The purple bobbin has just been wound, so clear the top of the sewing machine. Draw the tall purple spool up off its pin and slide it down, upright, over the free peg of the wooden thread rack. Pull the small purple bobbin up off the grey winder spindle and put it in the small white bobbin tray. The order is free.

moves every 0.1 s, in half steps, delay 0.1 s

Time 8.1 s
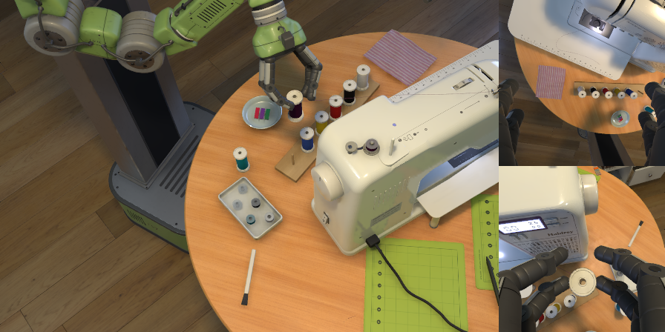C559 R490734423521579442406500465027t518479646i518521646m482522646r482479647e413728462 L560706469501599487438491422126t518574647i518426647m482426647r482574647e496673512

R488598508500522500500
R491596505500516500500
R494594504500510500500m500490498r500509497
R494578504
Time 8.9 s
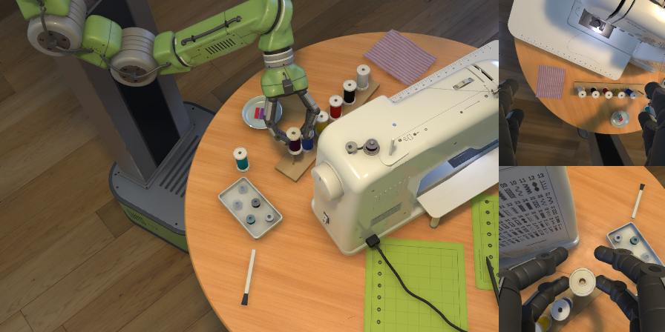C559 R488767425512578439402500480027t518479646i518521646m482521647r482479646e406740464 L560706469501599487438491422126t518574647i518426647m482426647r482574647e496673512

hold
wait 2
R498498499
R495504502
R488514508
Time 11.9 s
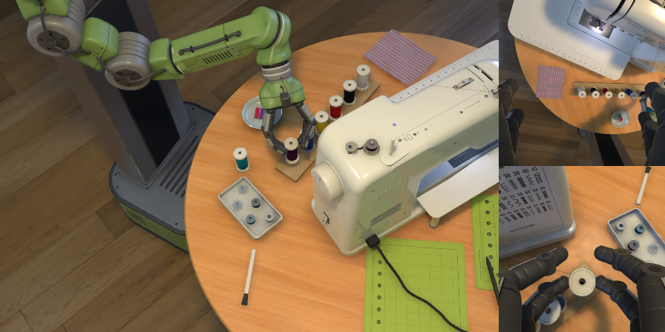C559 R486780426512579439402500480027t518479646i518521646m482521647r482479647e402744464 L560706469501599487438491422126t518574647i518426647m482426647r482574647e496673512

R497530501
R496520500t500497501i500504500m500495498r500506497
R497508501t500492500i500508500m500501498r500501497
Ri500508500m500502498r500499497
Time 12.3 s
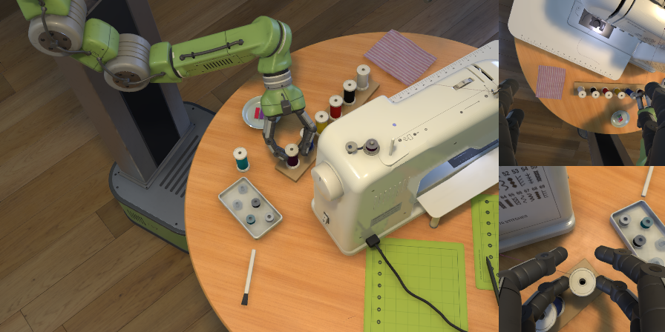C559 R486786426512578439402500480030t518477647i518523646m482522647r482479646e401745464 L560706469501599487438491422126t518574647i518426647m482426647r482574647e496673512

Rt500495500m500503499r500497498
Rm500503500r500496500
R498500499m500504501r500495501
Rm500504501r500495502
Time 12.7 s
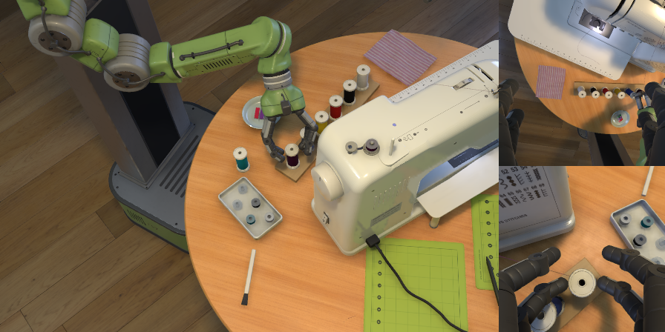C559 R486786426512578439402500480043t518471647i518529647m482525645r482476644e401745464 L560706469501599487438491422126t518574647i518426647m482426647r482574647e496673512

Rr500496502
Rm500502501
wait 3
R497480501
R497456501
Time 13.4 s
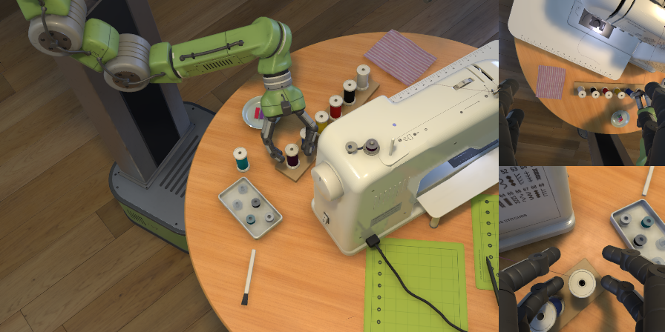C559 R486786426512578439402500480043t518470647i518529647m482529647r482471647e401745464 L560706469501599487438491422126t518574647i518426647m482426647r482574647e496673512

R498432499500496500500
R499414497500488500500
R501402498502482501500
R501400498502476501500t500503500i500497500m500497500r500503500
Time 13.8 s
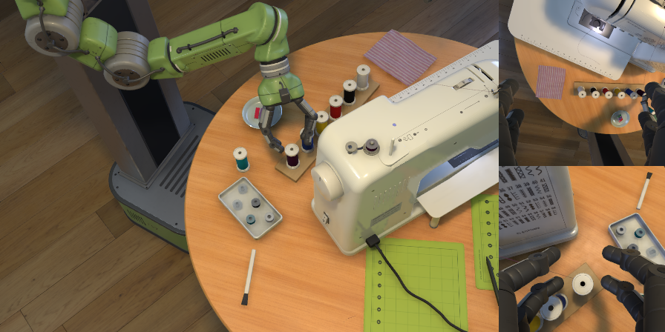C559 R486773426515579440403500476043t518470647i518529647m482529647r482471647e401743464 L560706469501599487438491422126t518574647i518426647m482426647r482574647e496673512

R502400494499472502500m500496499
R503400493499470502500t500507499i500490498m500490498r500510498
R506400491502470501500t500501500i500499500m500499500r500501500
R509402489502468501500t500506498i500492498m500493498r500508498e527472487
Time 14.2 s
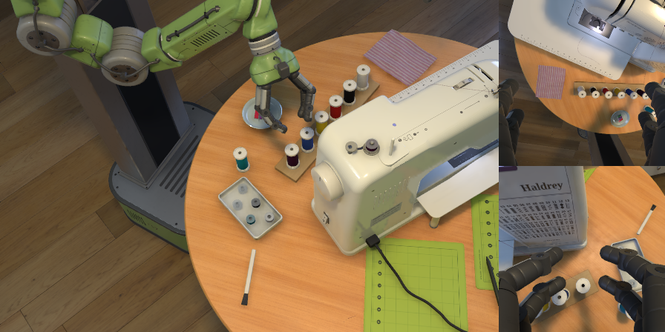C559 R487751425526579445410500457036t518474646i518526646m482525646r482475646e402738463 L560706469501599487438491422126t518574647i518426647m482426647r482574647e496673512

R512402486500468500500t500499500i500502501m500502501r500498501e537470485
R515404480499468502500m500502501r500498501
R523408470501466503500
R530416463502466501500t500499501
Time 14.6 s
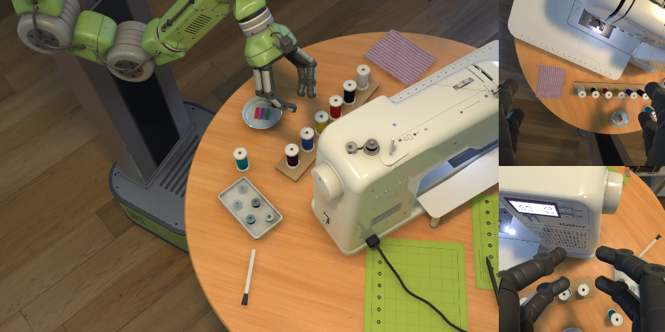C559 R491731422538580453423500437032t518476646i518523646m482523646r482477646e409731460 L560706469501599487438491422126t518574647i518426647m482426647r482574647e496673512

R540428449500468500500
R547446437500468500500
R555464429500470500500
R558480427501472498500
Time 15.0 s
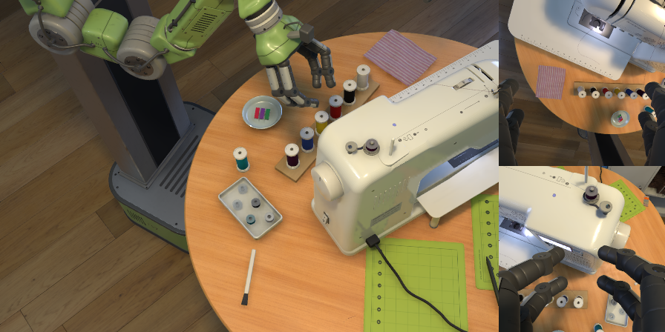C559 R500716412547581465440499420034t518475647i518525647m482525647r482475647e420721451 L560706469501599487438491422126t518574647i518426647m482426647r482574647e496673512

R558490427501476498500
R554496431501480498500
R542498446501488498500
R526500463
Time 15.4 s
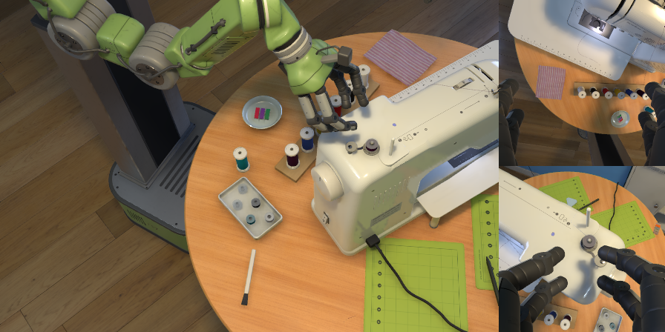C559 R513713397552581475456500410034t518475647i518525647m482525647r482475647e429713439 L560706469501599487438491422126t518574647i518426647m482426647r482574647e496673512

R511500483
hold
hold
hold
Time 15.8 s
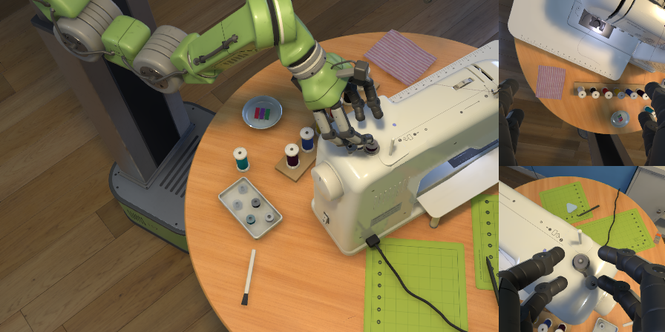C559 R517713392553581476458501409034t518475647i518525647m482525647r482475647e431711435 L560706469501599487438491422126t518574647i518426647m482426647r482574647e496673512

R499500502
hold
R500500500
hold
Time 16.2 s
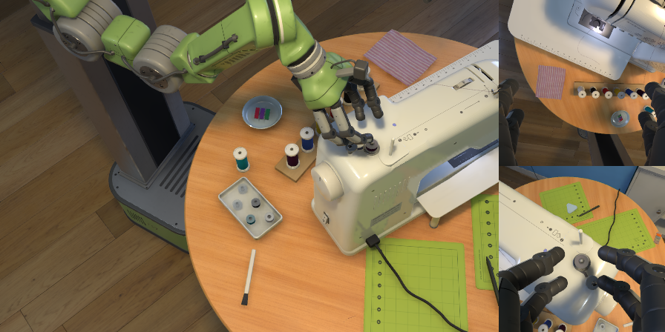C559 R517713392553581476458501409034t518475647i518525647m482525647r482475647e431711436 L560706469501599487438491422126t518574647i518426647m482426647r482574647e496673512

hold
hold
R510510497
R520522493498500499500
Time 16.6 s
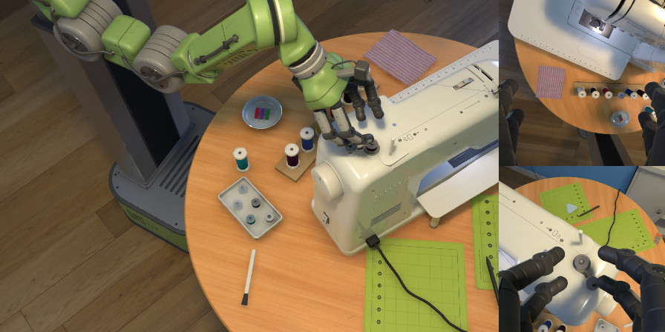C559 R517713392553581476457501409034t518475647i518525647m482525647r482475647e431712436 L560706469501599487438491422126t518574647i518426647m482426647r482574647e496673512

R526532489498502499500
R525536491t500503500i500498500m500498500r500502500
R517532494t500505498i500493498m500493498r500507498
R505524498t500502500i500498500m500498500r500502500
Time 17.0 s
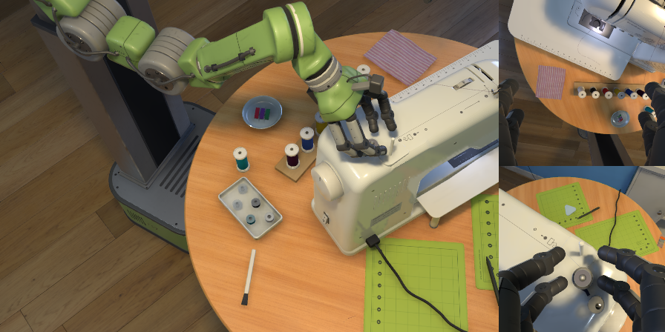C559 R523720389553581475457500410032t518476647i518524647m482524647r482476647e433713435 L560706469501599487438491422126t518574647i518426647m482426647r482574647e496673512

R500512500
R497502501
hold
Rt500503500i500498500m500497500r500503500
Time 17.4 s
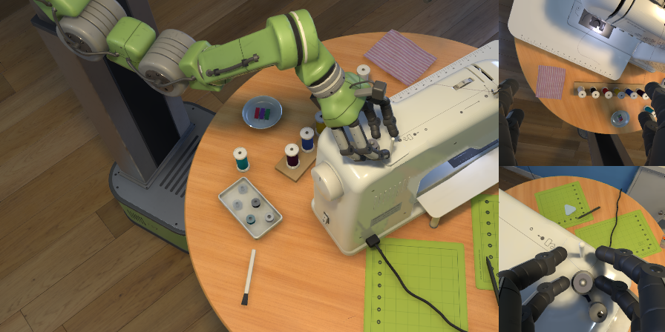C559 R524723389553581474457500410029t518477647i518522646m482522647r482478647e433714436 L560706469501599487438491422126t518574647i518426647m482426647r482574647e496673512

Rt500505500i500495500m500495500r500505500
Rt500505500
Rt500504500i500495500m500495500r500504500
Rt500503499i500496499m500495499r500504499
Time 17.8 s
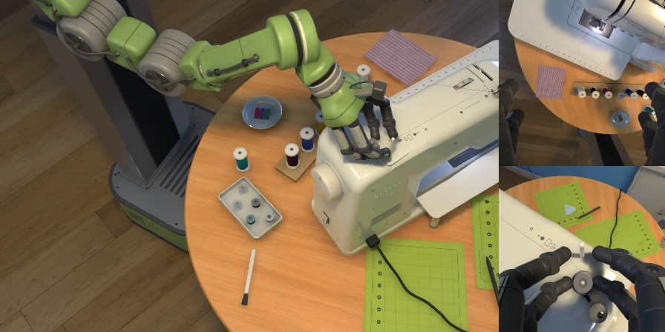C559 R524723389553581474457500410020t518482647i518518646m482519647r482482647e433714436 L560706469501599487438491422126t518574647i518426647m482426647r482574647e496673512

Rt500509496i500487495m500485494r500514494
Rt500515493i500479490m500477489r500522489
Rt500512495i500483492m500479490r500521491
Rt500504498i500493497m500481492r500518493
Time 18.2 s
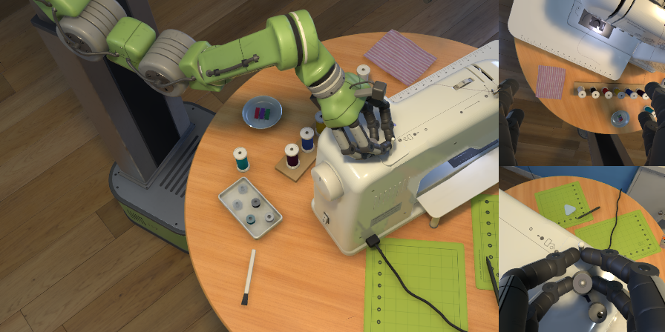C559 R524723389553581474457500410000t518494642i518506642m482516646r482484645e433714436 L560706469501599487438491422126t518574647i518426647m482426647r482574647e496673512

Rt500488506i500512506m500499501r500500502
Rt500489506i500510505m500500501r500499501
Rt500499502i500499501m500490497r500510497
Rt500513495i500483492m500479491r500520491
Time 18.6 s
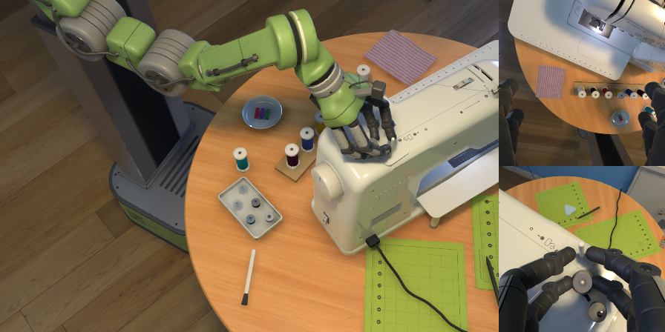C559 R524723389553581474457500410012t518485647i518513646m482518647r482483647e433714436 L560705469501599487438491422126t518574647i518426647m482426647r482574647e496673512

Rt501500500i500501501m500496500r500503500
Rt500495502i500507503m500496500
Rt500491503i500510504m500496500r500503500
Rt500497501m500494498
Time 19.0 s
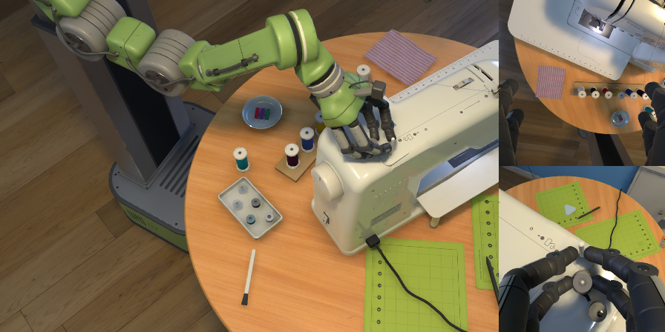C559 R524723389553581474457500410008t519488646i518512646m482517648r482483647e433714436 L560705469501599487438491422126t518574647i518426647m482426647r482574647e496673512

Ri500501500r500505499
Rm500493498r500506499
R497492501m500493498
R497484501m500492498r500507498
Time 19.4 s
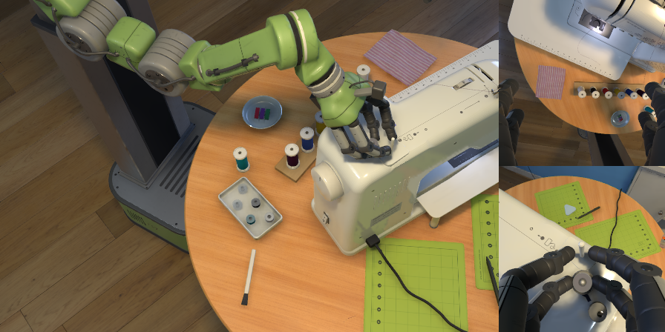C559 R524723389553581474457500410013t519486647i518514647m482517648r482483648e433714436 L560706469501599487438491422126t518574647i518426647m482426647r482574647e496673512

R497478501
R497476501m500491497r500508497
R497468501m500490497
R497464501m500490496
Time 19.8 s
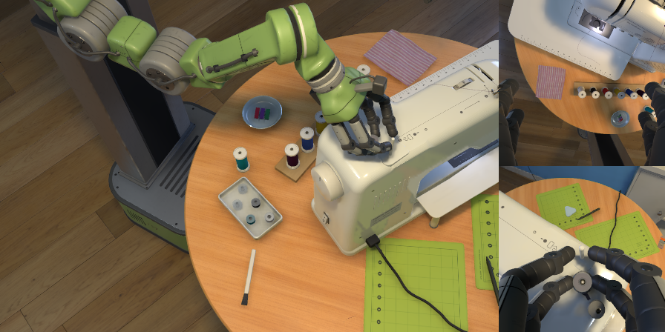C559 R524719389553581475457500410012t519486647i518514647m482517648r482484648e434712435 L560706469501599487438491422126t518574647i518426647m482426647r482574647e496673512

R497476501m500489496r500509497
Rm500489496r500509496
Rm500489496r500510496
Rm500488496r500511496
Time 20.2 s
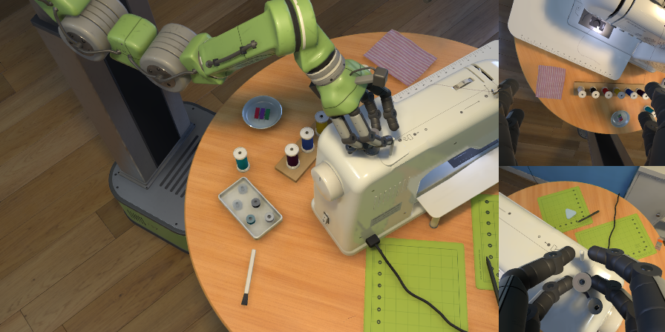C559 R524715389553581474457500410012t519486647i518514647m482516647r482483647e435710434 L560706469501599487438491422126t518574647i518426647m482426647r482574647e496673512

Rm500488495r500511496
R497498503r500512496
Rm500487495
R494496504r500513495
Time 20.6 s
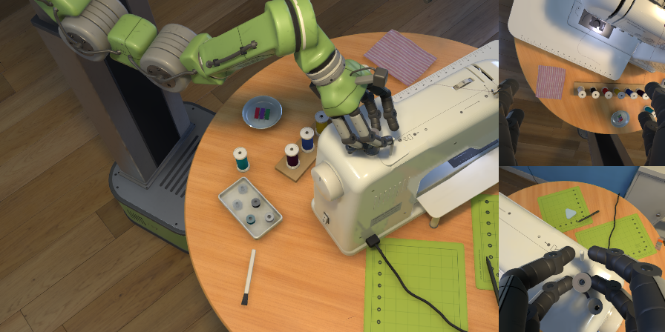C559 R524715389553581474457500410012t519486647i518514647m482516647r482483647e435710434 L560706469501599487438491422126t518574647i518426647m482426647r482574647e496673512

R495496502m500487495
Rm500486495r500514495
hold
Rr500515495
R488496502t500497500i500502500m500488495r500512495
R470490505
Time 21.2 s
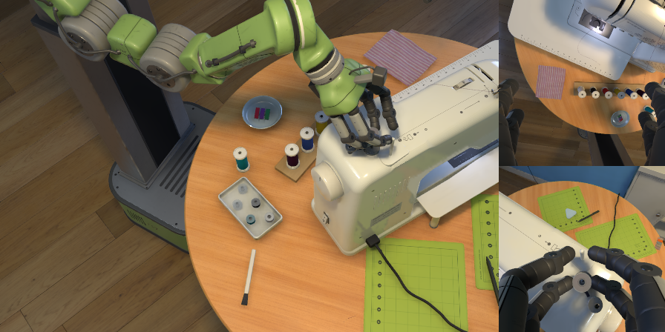C559 R523715389553581474457500410012t519486647i518514647m482516647r482484647e435710435 L560706469501599487438491422126t518574647i518426647m482426647r482574647e496673512

R444486505499504502500t500498500m500489494r500512494
R422484505499512502500
R407490505500520500500
R401498505500526500500
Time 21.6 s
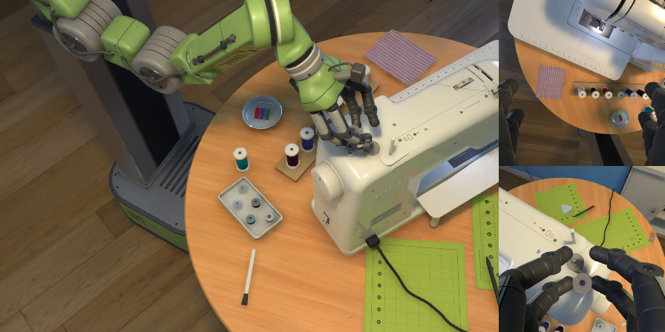C559 R513712390552581472453499412017t519483647i518516647m482516646r482484646e429712436 L560706469501599487438491422126t518574647i518426647m482426647r482574647e496673512

R403510506502528501500m500488496r500511496
R405524505501530503500
R412542505501532503500
R419556503501534503500
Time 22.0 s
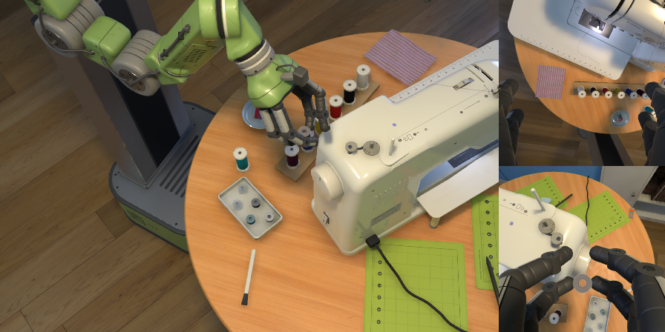C559 R493714391546580463437500422017t519483647i518516647m482517646r482484646e418720441 L560705469501599487438491422126t518574647i518426647m482426647r482574647e496673512

R429568504499534502500
R440576504499534502500r500510497
R449582503501536503500m500488497
R458586502502536501500
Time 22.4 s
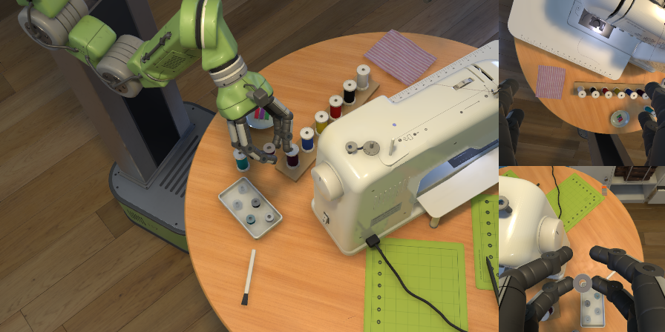C559 R477728391536581453420500440017t519483647i518516647m482517646r482484646e406730449 L560705469501599487438491422126t518574647i518426647m482426647r482574647e496673512

R467590502500534500500
R471594501499532502500
R475596503499532502500r500511497
R480596502500532500500
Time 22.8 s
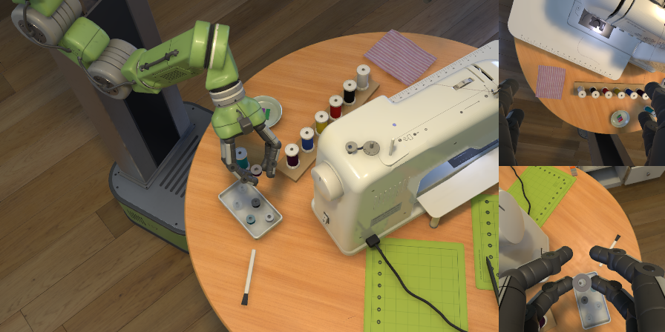C559 R469748391522581446407500462017t519483647i518516647m482516647r482483646e397738455 L560706469501599487438491422126t518574647i518426647m482426647r482574647e496673512

R484594502500530500500m500489496
R488596502500528500500
R491594501500526500500
R493590501501522498500
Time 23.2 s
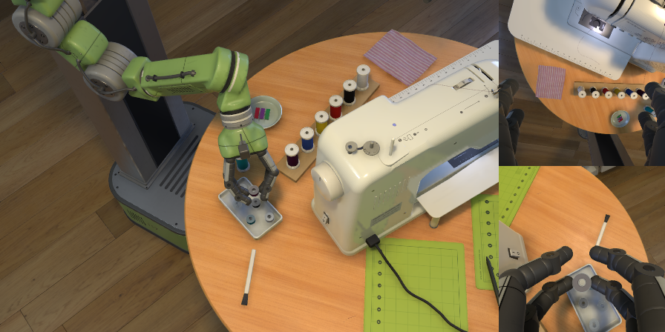C559 R466769391509581442401499484017t519483647i518516647m482516647r482483647e394744457 L560706469501599487438491422126t518574647i518426647m482426647r482574647e496673512

R495576502501514498500r500511496
R497556501m500490496
R497534501500502500500
hold
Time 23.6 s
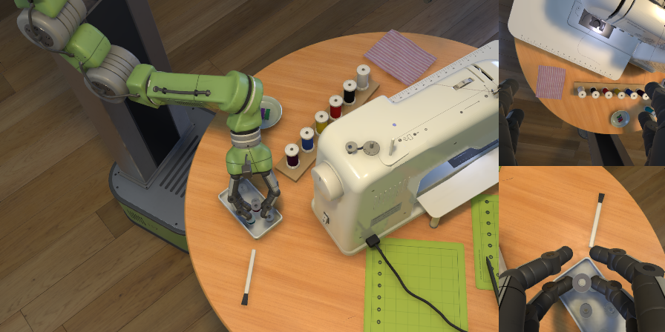C559 R465785391502581442400499495017t519483647i518516647m482516647r482483647e393746458 L560706469501599487438491422126t518574647i518426647m482426647r482574647e496673512

R497500501
hold
hold
hold
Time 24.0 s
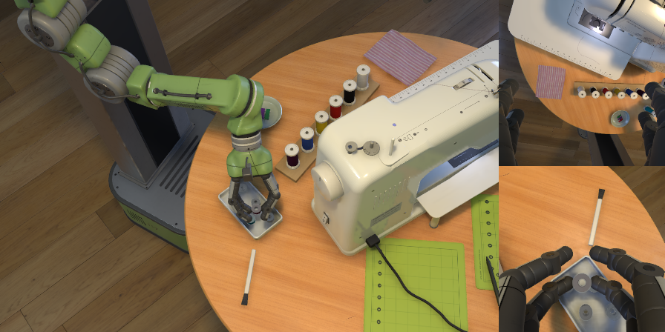C559 R465787391502581442400499496017t519483647i518516647m482516647r482483647e393746458 L560706469501599487438491422126t518574647i518426647m482426647r482574647e496673512

Rm500490496
R501498498
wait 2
Rr500511496
hold
R497502503m500491496
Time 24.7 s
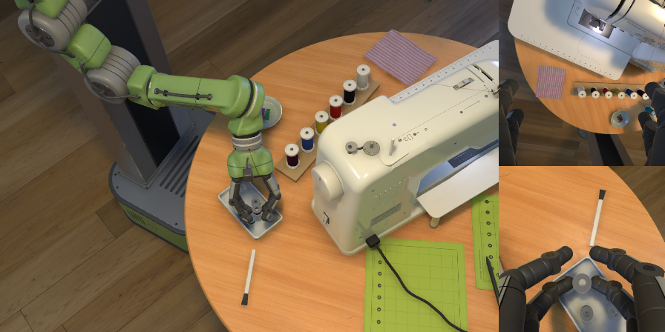C559 R465787391502581442400499496017t519483647i518516647m482516646r482484647e393746458 L560706469501599487438491422126t518574647i518426647m482426647r482574647e496673512

R498512510
R497526518
R496540526499500497500
R495548528m500490497r500510496
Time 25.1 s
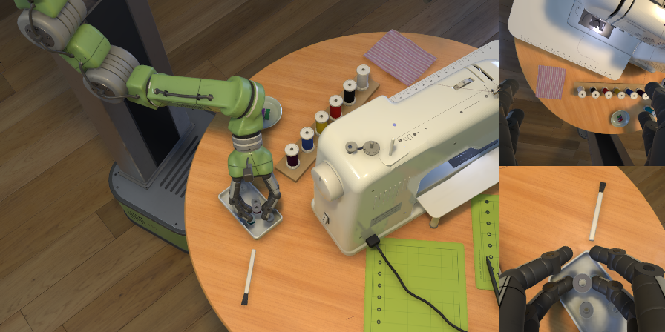C559 R465791393502581442400499496017t519483647i518516647m482517646r482484646e392747459 L560706469501599487438491422126t518574647i518426647m482426647r482574647e496673512

R495544522
R497536512
R498528504
R500518500t500497500i500503500m500492497r500506497
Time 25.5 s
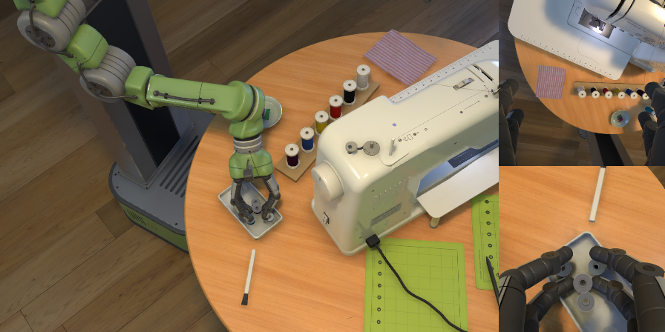C559 R464800397503581441400500496017t519483647i518516647m482517646r482484646e390748460 L560706469501599487438491422126t518574647i518426647m482426647r482574647e496673512

R497510501t500495500i500506500m500496497r500503497
Rt500495500m500497498r500501498
Rr500500499
Rm500498499r500499500
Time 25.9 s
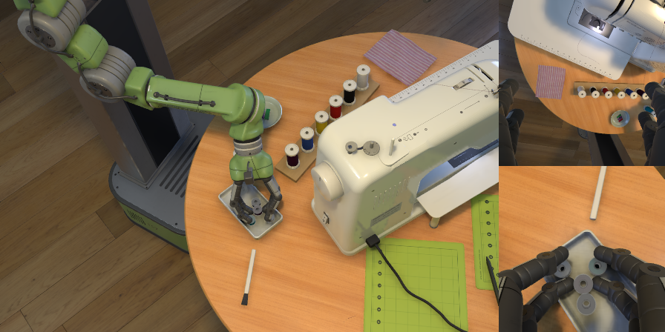C559 R464801397503581441400501496027t519479647i518521647m482518645r482484644e390748460 L560705469501599487438491422126t518574647i518426647m482426647r482574647e496673512

Rm500499499r500498500
Rm500499500r500496501
Rm500500501r500495501
Rm500501501r500494502
Rm500502501r500493502
Rm500503501r500492503
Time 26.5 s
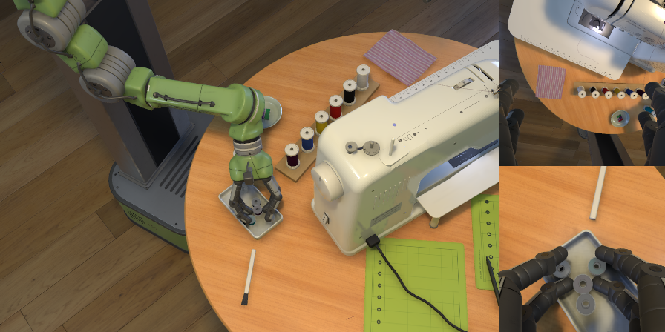C559 R464801397503581441400501496028t519478647i518522647m482518645r482483644e390748460 L560705469501599487438491422126t518574647i518426647m482426647r482574647e496673512

Rr500491503
Rm500504502r500491503
Rm500505502r500490503
hold
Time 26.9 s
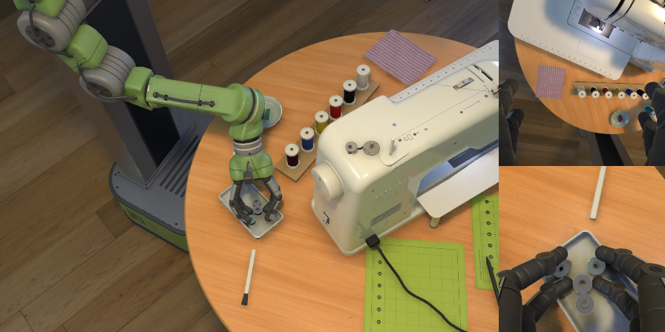C559 R464801397503581441400501496028t519478647i518522647m482519645r482482646e390748460 L560705469501599487438491422126t518574647i518426647m482426647r482574647e496673512

Rm500506502r500489502
hold
Rm500506502r500489502
Rm500506502r500490502
hold
Rm500507502
Rr500490502
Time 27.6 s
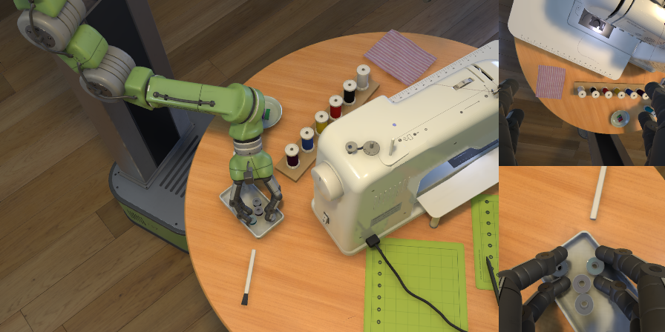C559 R464801397503581441400501495028t519478647i518522647m482521646r482478647e390748460 L560705469501599487438491422126t518574647i518426647m482426647r482574647e496673512

hold
R497504501m500507502
R499490502
R498472504t500496500i500504500m500509501r500487501
R498446504m500504500r500495500
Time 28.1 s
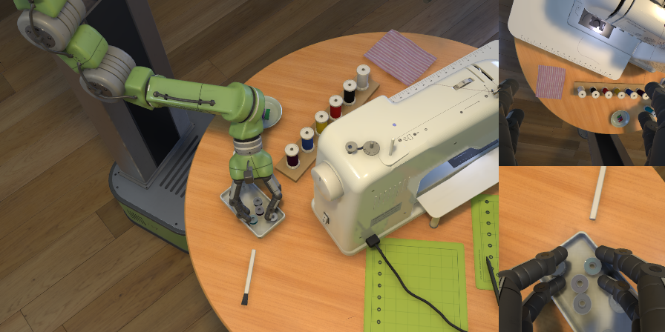C559 R464800397503581441400500496028t519478647i518522647m482527648r482471648e390748460 L560706469501599487438491422126t518574647i518426647m482426647r482574647e496673512

R498426506m500499499r500503499
R496418509m500497499r500506499
R497420512m500497499r500506499
R498438510r500503499
